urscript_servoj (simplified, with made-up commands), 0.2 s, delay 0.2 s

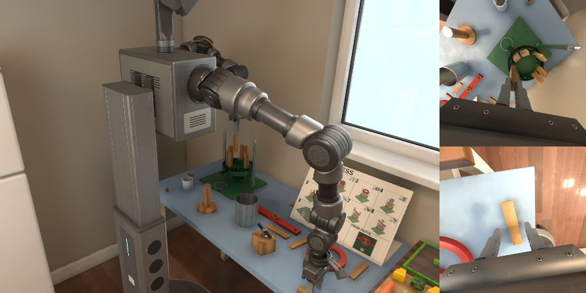R joints 34 78 -115 84 -10 -4 2, 158 -630 797, 0 0 -100, -100 -7 0, 49. L joints 97 8 -115 99 -65 4 119, 489 71 1066, 0 0 -100, 88 48 0, 11. Torso joints 925. Base. Camera -642 -1034 1667, 62 67 -40, 74 -68 1
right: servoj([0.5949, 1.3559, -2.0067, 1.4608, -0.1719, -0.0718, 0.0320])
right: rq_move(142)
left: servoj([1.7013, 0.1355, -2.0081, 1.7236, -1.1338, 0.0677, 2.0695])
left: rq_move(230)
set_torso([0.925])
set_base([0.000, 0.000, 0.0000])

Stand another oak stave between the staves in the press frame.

right: servoj([0.5612, 1.3066, -2.0068, 1.3946, -0.1425, -0.0511, 0.0471])
left: servoj([1.6184, 0.1228, -2.0429, 1.6701, -1.0964, -0.0039, 2.0319])
left: rq_move(255)
